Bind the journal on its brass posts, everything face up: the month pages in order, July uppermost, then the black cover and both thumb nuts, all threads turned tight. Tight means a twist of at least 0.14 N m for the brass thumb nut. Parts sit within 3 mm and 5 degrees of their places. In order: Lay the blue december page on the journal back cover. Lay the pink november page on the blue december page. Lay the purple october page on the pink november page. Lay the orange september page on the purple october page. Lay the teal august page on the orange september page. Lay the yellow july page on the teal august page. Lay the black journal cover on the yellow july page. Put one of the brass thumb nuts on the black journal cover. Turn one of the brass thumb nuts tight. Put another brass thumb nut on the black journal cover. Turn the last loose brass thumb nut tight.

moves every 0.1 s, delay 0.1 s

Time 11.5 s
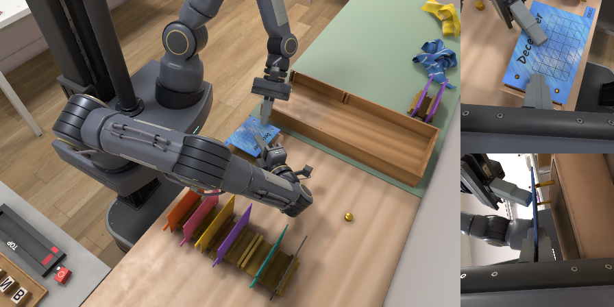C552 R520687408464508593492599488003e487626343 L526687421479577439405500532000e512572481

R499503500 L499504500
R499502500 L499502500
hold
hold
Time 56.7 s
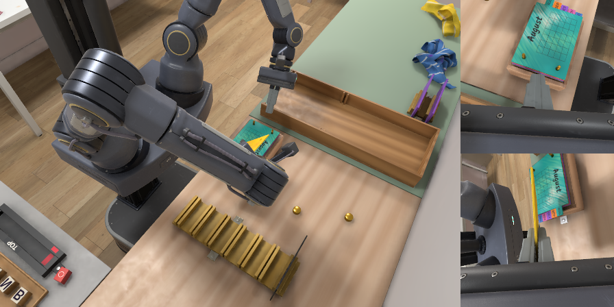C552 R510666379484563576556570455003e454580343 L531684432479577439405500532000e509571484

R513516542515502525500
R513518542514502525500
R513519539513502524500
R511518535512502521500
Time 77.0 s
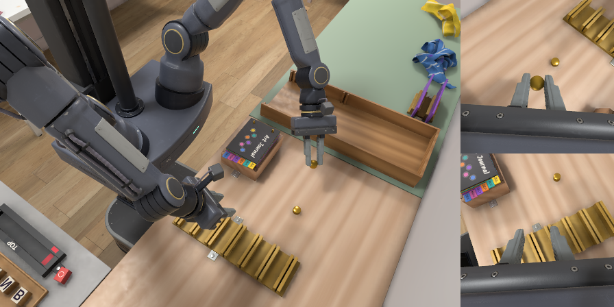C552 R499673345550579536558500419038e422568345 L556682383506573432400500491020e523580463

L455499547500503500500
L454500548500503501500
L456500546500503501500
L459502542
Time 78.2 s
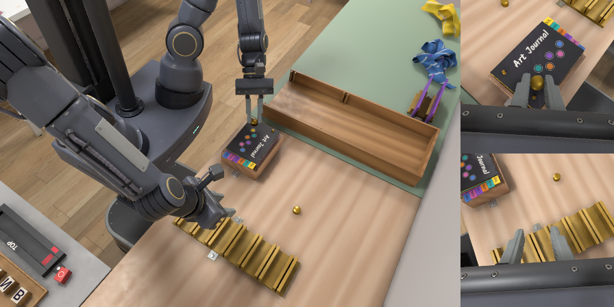C552 R499673345550579536558500419038e422568345 L519685421502573432400500497020e505572493

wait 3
L499500502
L499500503
L500500504
L500500505
L499500506
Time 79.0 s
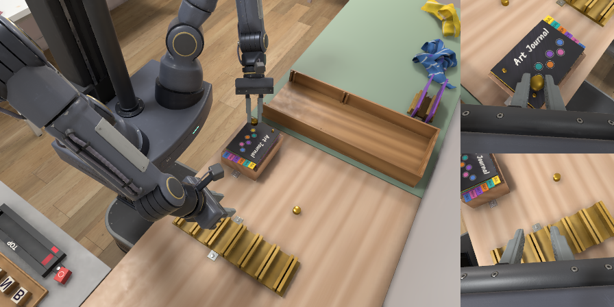C552 R499673345550579536558500419038e422568345 L520685422502573432400500497020e505572493

L499500506
L500500506
L500501505
L499501505
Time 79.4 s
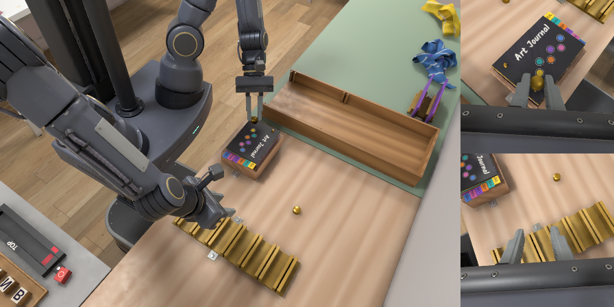C552 R499673345550579536558500419038e422568345 L520686425502573432400500497020e504571494

L499501504
L499502503
L499504501
L500505501
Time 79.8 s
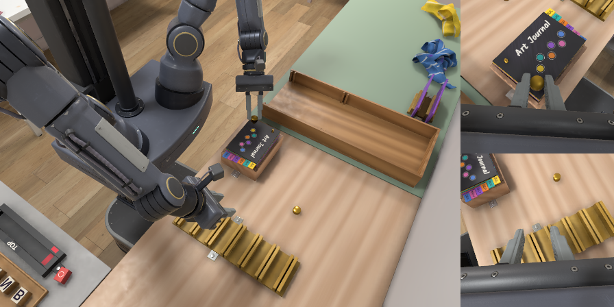C552 R499673345550579536558500419038e422568345 L520686426502573432400500497020e505572494

L500505501
L499505501
L499504500
L499504500501501500500
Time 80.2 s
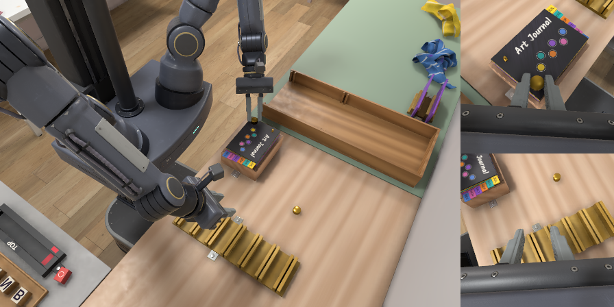C552 R499673345550579536558500419038e422568345 L520688427502573431400500497020e508574495

L499499500501500500500
hold
hold
hold
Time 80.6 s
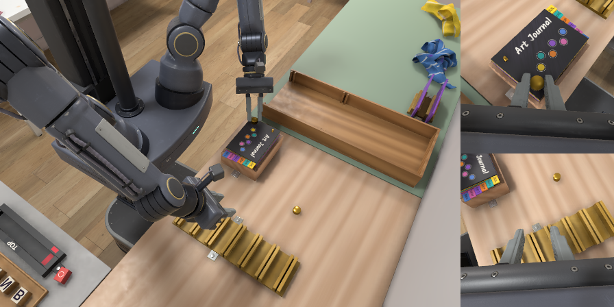C552 R499673345550579536558500419038e422568345 L520688426502573432400500497020e507573495

hold
hold
L499500501500501500511
hold
hold
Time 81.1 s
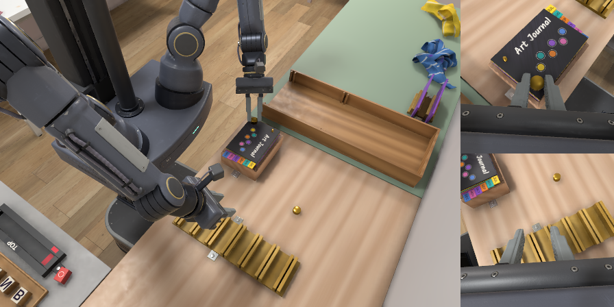C552 R499673345550579536558500419038e422568345 L520688426502573432400500498020e507573495

hold
hold
hold
hold
hold
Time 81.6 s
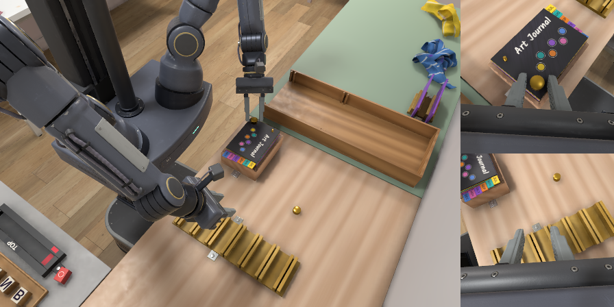C552 R499673345550579536558500419038e422568345 L520689427502573432400500497031e507573495

L499499500503498502500
L499499500507494506500
L499499500510490508500
L499500500511488508500
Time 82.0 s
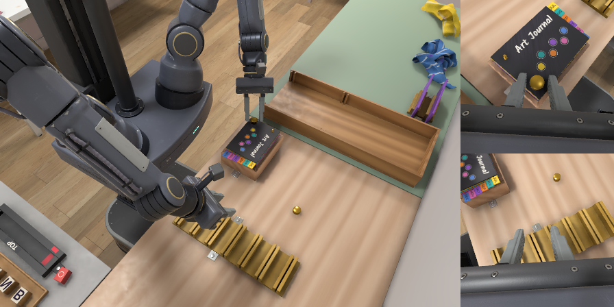C552 R499673345550579536558500419038e422568345 L520688427501576435400496493031e506572493

L499500501511488508500
L499500501511487509500
L499500500511487508500
L499501500512486507500
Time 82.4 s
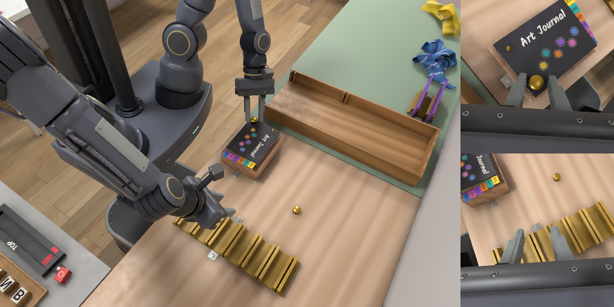C552 R499673345550579536558500419038e422568345 L520689427501587451405485472031e500567484

L499501501512486507500
L499500501512486506500
L499500501512486506500
L499501501513483506500
